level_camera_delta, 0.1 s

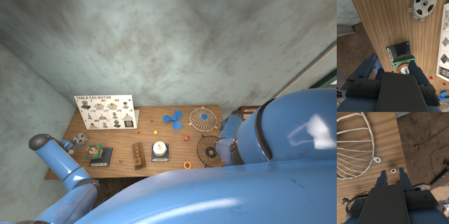R 449 915 409, -1 100 0, 100 1 -8, 36. L -579 764 182, -1 100 0, 42 0 91, 94. Base. Camera 1757, 0 84 54, 100 0 0

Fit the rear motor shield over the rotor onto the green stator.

R500510497500501500500 L500500500 B500500500
